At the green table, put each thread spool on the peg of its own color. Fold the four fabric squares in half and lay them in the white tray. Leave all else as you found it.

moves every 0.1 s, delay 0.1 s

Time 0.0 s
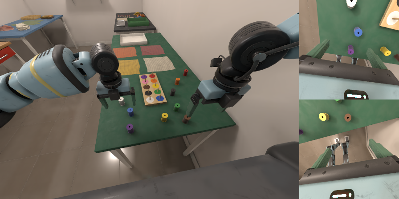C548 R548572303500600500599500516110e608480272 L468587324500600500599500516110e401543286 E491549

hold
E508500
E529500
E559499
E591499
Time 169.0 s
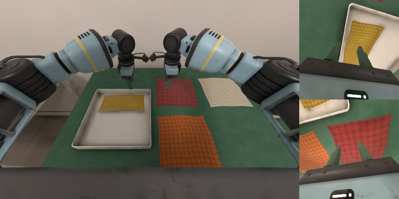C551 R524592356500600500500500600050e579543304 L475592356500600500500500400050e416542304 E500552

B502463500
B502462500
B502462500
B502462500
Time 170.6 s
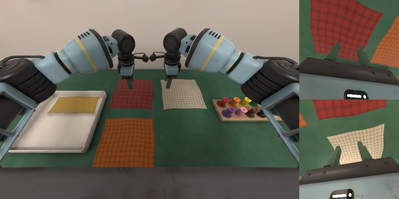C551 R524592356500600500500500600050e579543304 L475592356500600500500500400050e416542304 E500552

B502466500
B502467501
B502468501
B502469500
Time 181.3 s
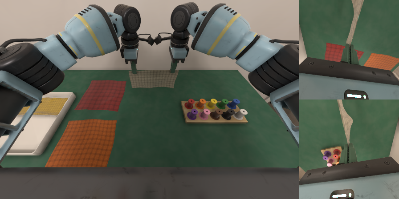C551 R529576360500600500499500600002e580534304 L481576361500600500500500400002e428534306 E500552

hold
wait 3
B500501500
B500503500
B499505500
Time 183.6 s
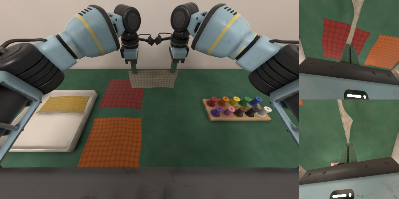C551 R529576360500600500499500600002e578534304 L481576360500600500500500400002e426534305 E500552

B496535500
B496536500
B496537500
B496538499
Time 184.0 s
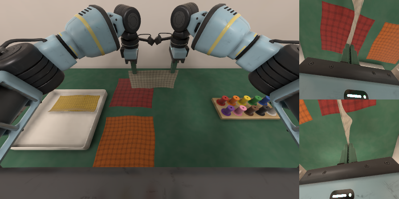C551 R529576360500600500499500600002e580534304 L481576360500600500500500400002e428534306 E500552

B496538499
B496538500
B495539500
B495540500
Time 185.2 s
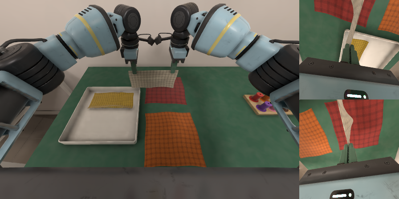C551 R529576360500600500499500600002e578534304 L481576360500600500500500400002e426534305 E500552

B496536500
B496535500
B496534500
B496533500
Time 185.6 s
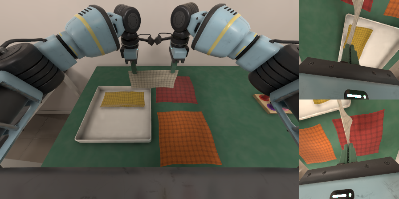C551 R529576360500600500499500600002e578534304 L481576360500600500500500400002e426534305 E500552

B496531499
B497530499
B497529500
B497527500
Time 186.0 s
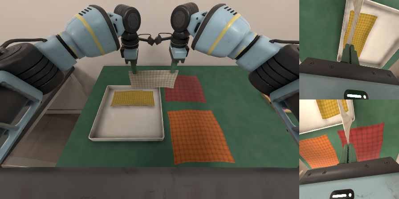C551 R529576360500600500499500600002e580534304 L482576361500600500500500400002e428534306 E500552

B497525500
B497523500
B497521500
B498520500
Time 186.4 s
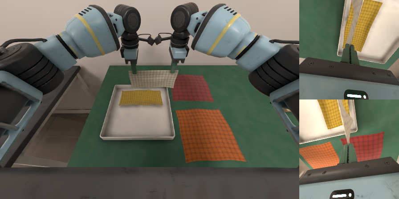C551 R529576360500600500499500600002e580534304 L482576361500600500500500400002e428534306 E500552

B498518500
B498516500
B499513500
B499511500
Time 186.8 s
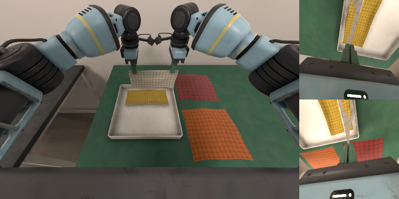C551 R529576360500600500499500600002e580534304 L482576360500600500500500400002e428534306 E500552

B499509500
B499507500
B499505500
hold
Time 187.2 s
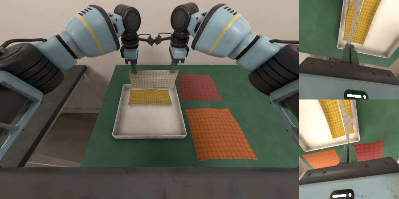C551 R529576360500600500499500600002e580534304 L482576361500600500500500400002e428534306 E500552

hold
hold
hold
hold
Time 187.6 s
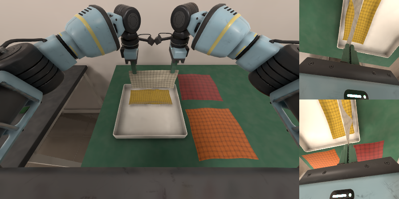C551 R529576360500600500499500600002e580534304 L481576360500600500500500400002e428534306 E500552

hold
hold
R500500498 L500500498
R500500495 L500500495
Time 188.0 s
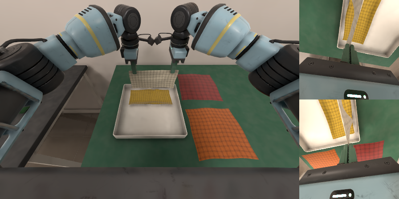C551 R529576360500600500499500600002e580534304 L481576360500600500500500400002e428534306 E500552

R500500492 L499500492
R499500490 L499500490
R499500488 L499500488
R499500485 L499500485
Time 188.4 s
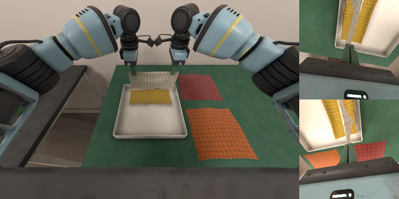C551 R529576356500600500499500600002e583535304 L481576357500600500500500400002e425535305 E500552

R499501482 L499499482
R499501479 L499499479
R499500476 L498500476
R498500474 L498501474
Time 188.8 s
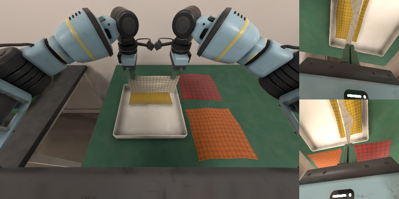C551 R528576348500600500499500600002e588536302 L481576348500600501500501400002e419536304 E500552

R498501471e513500495 L498500472e484500496
R498501469 L498500469e483499495
R498500468 L498499468
R498500467 L498500467
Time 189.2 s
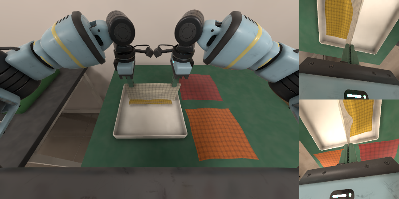C551 R528577334500600501499499600002e594537300 L480576335500600501500501400002e412536302 E500552

R498500467 L498500468
R498501467499501500500 L498500467
R498501467 L498500467e490496496
R498501468e506498497 L498500468e489486495
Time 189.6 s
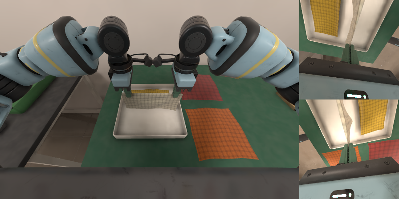C551 R527577320500600500500500600002e598538298 L479576320500600500500500400002e406538300 E500552

R498500470 L499499470500501500500e492488496
R498500473 L498499473e495495497
R499501476 L498501475e496500498
R499502479 L499502479e496499498
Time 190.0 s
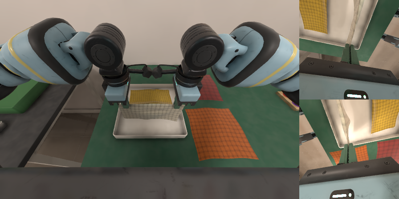C551 R526577308500600500500500600002e600538297 L478576309500600501500501400002e402534299 E500552

R499506482499500500500 L499505482499500500500
R499508486498500500500 L499508485498500500500
R499512491497500500500 L500512490497500500500
R499514496496500500500 L500514496496500500500
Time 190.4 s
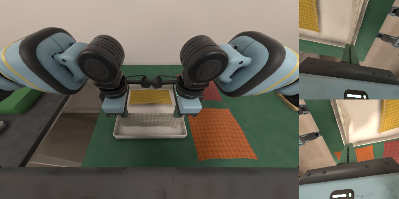C551 R525580300500600498500502600002e601539297 L477580300500600499500499400002e401535298 E500552

R500515499496500500500 L500515500496500500500
R500515501497500500500 L500515501497500500500
R500509501498500500500 L500509501498500500500
hold
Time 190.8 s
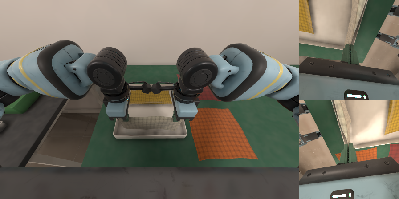C551 R525587299500600493500507600002e601544297 L477586299500600493500493400002e401539298 E500552

hold
hold
hold
hold
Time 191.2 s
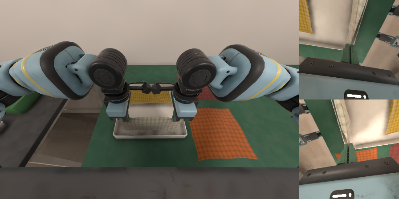C551 R525587299500600493500507600002e601544297 L477586300500600493500493400002e401540298 E500552

hold
R500506503498500500500 L500505502498500500500
R500511506496500500500 L500511505496500500500
R500511509495500500500 L500512509495500500500
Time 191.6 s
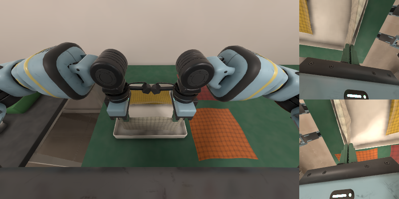C551 R525588300500600491500509600002e601545297 L477588300500600491500491400002e401541298 E500552

R500509511495500500500 L500510511495500500500
R500509511495500500500 L500509511495500500500
R500509511495500500500 L500508511494500500500
R500509511494500500500 L500508511494500500500
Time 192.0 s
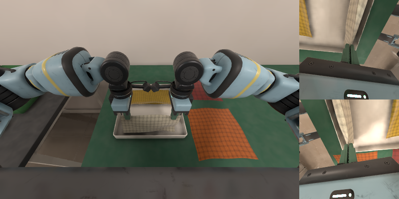C551 R525593305500598483500517598002e599548297 L478592305500599483500483401002e402544298 E500552

R500509511494500500500 L499509511495500500500
R500509511495500500500 L499509511495500500500
R500508511495500500500 L500509510494500500500
R500509511495500500500 L500510510495500500500
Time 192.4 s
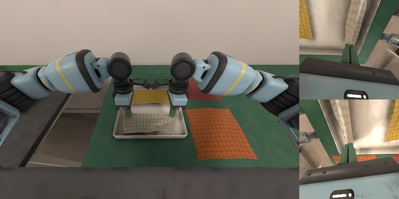C551 R525596309500597475500525597002e597551298 L477595309500597475500475403002e404547299 E500552

R500510511495500500500 L500510511495500500500
R500510510495500500500 L500510510495500500500
R501510510495500500500 L500510510495500500500
R500510510495500500500 L500510510495500500500
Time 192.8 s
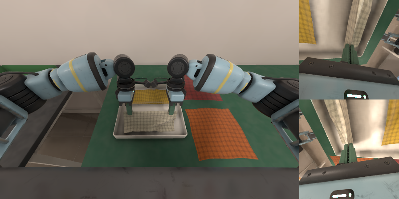C551 R525601314500594466500534594002e594553299 L477600314500594466500466406002e407550300 E500552

R500510510495500500500 L500510510495500500500
R500510510495500499500 L500510510495500500500
R500510510496500499500 L500510510495500500500
R500510510496500500500 L500510510495500500500
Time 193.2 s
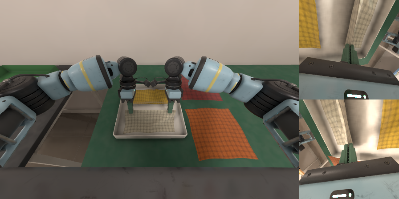C551 R525605319500591458500542591002e590556300 L478605319500591459499459409002e411553301 E500552

R500510510495500500500 L500510510495500500500
R500510510495500500500 L500510509496500501500
R500510510495500500500 L499510509496500501500
R500509508496500500500 L500509508496500500500
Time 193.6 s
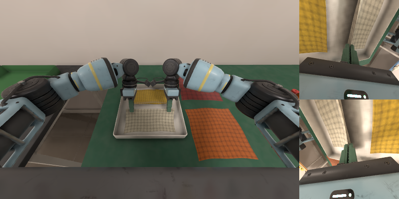C551 R525610323500587452500548587002e585558301 L478609323499588452500452412002e416555302 E500552

R500507506497500500500 L500507507496500500500
R501505505498500500500 L500505505497500500500
R500503504498500500500 L500504503
L500502502
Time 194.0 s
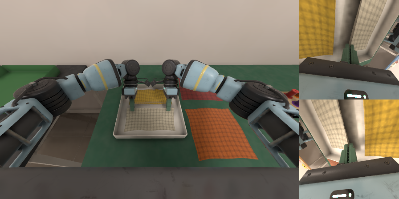C551 R525613326500585447500553585002e580559302 L478612326500585447500447415002e421557303 E500552

hold
hold
hold
R500500500500500500514 L500500500499500500514
hold
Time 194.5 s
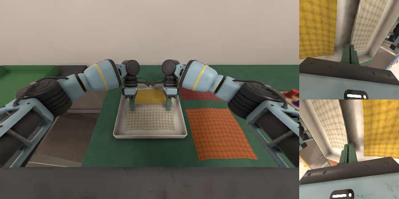C551 R525613326500585447500553585002e579559302 L478612327500585448500447415002e422557303 E500552

hold
hold
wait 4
R500500502e500495502 L500499501
R500498504e498492503 L500498503e501495502
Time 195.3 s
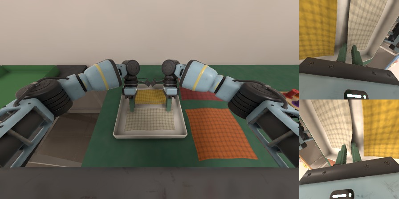C551 R525613326500585447500553585016e580559302 L478612327500585447500447415016e422558303 E500552

R500495507500500500503e495493503 L500496506500500500503
R500494509e494494502 L500493510
R500493510 L500494510
R500492510 L500492510
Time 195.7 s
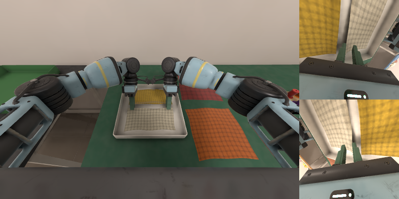C551 R525611329500585447500553585019e578556303 L477610329500585447500447415019e424555304 E500552

R500490509500500500505 L500490509500500500505
R500487507e496484503 L500487508
R500482505500500500508e498481503 L500483505500500500508e502484503
R500478503e500483502 L500478503e499478502
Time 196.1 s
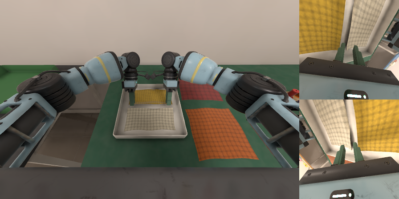C551 R525606333500585447500553585024e575552304 L477605333500585447500447415024e427553304 E500552

R500480497503500500504e509484500 L499479498503500500504e490480501
R500484491508500500500 L499484491508500500500
R500490483512500500504 L499490483512500500504
R499493476514500500500 L498493476514500500500
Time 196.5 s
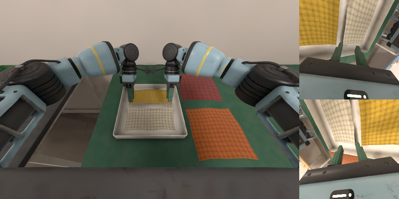C551 R525599333500587450500550587036e579545304 L477598333500587450500450413036e422544305 E500552

R499495471515500500503 L498495472515500500503
R499495470515500500500 L498495471516500500500e469488490
R499495473514500501503 L499495473515500499503e475488491
R499495476513500501500 L499496475513500499500
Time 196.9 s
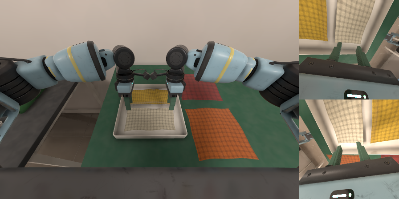C551 R525595320500596473500527596043e593541300 L476595320499596474500474404043e407540301 E500552

R499496479511500500500e511491495 L499497478511500500500
R499496482509500500500e508491496 L498497482509500500500
R500497484507500500504 L498497485508500500504
R500498487506500500500 L499497488506500500500
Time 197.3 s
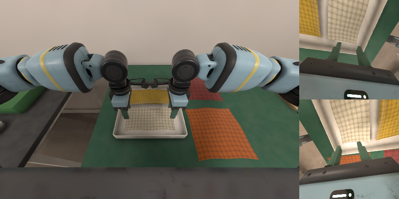C551 R525593311500600491500509600046e599538298 L476593310500600491500491400046e400536298 E500552

R500499491505500500500 L500498491504500500500
R500499494503500500500 L500499494503500500500
R500499496502500500500 L500500496502500500500
hold
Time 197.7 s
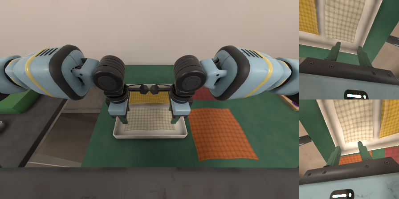C551 R524593306500600499500501600050e601537297 L475592306500600499500499400050e398535297 E500552

hold
hold
hold
B500497500
B500493500
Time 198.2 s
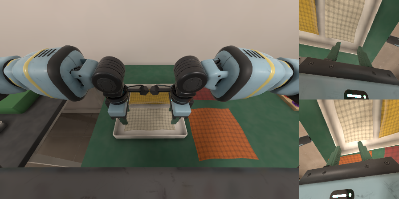C551 R524592306500600500500500600050e601537297 L475592306500600500500500400050e398535297 E500552

B499488500
B499484500
L501499500 B499481500
B499479500
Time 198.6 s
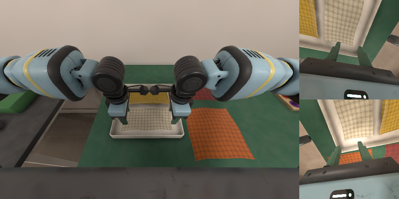C551 R525592306500600500500500600050e602537297 L475592306500600500500500400050e400535297 E500552

B499476500
B499472500
B498470499
B498468499
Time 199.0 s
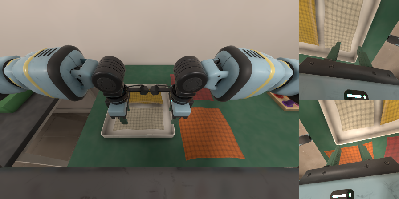C551 R525592306500600500500500600050e601537297 L475592306500600500500500400050e399535297 E500552

B498466500
B498464500
B498463500
B499463500
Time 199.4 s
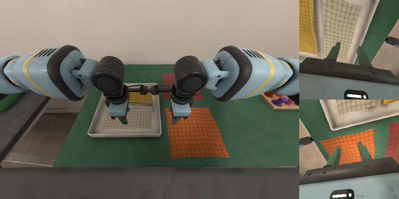C551 R525592306500600500500500600050e601537297 L475592306500600500500500400050e398535297 E500552

B499463500
B498462500
B498463500
B498464499
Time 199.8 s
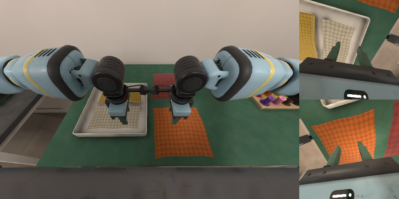C551 R525592306500600500500500600050e601537297 L475592306500600500500500400050e398535296 E500552

B498465499
B498467500
B499469500
B499471500
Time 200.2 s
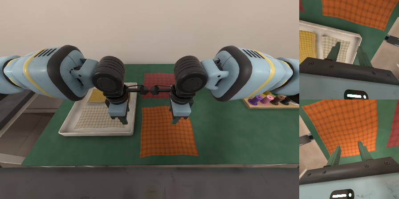C551 R524592306500600500500500600050e601537297 L475592306500600500500500400050e398535297 E500552

B499474500
B499477500
B499480500
B499483500
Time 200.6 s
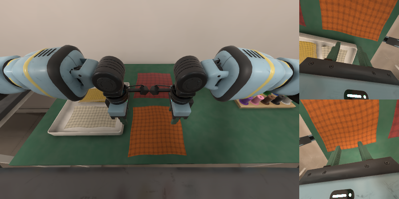C551 R524592306500600500500500600050e601537297 L475592306500600500500500400050e398535297 E500552

B499487500
B499490500
B500494500
hold
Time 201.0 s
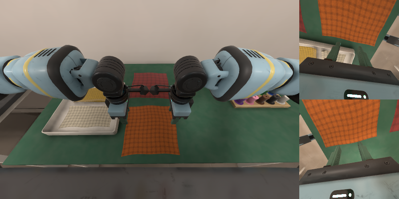C551 R524592306500600500500500600050e601537297 L475592306500600500500500400050e398535297 E500552

hold
hold
hold
hold
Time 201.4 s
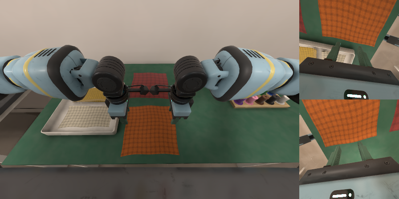C551 R525592306500600500500500600050e601537297 L475592306500600500500500400050e399535297 E500552

hold
hold
R500504500 L500503500
R501508500 L501508499
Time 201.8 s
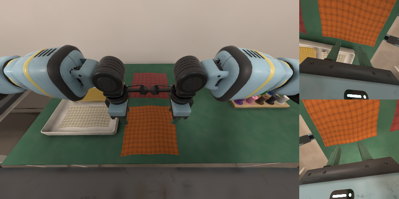C551 R524592306500600500500500600050e601537297 L475592306500600500500500400050e398535297 E500552

R501513499500499500500 L502514498
R501518499 L503518498500499500500
R501524499 L503523498
R502527500500499500500 L503526498
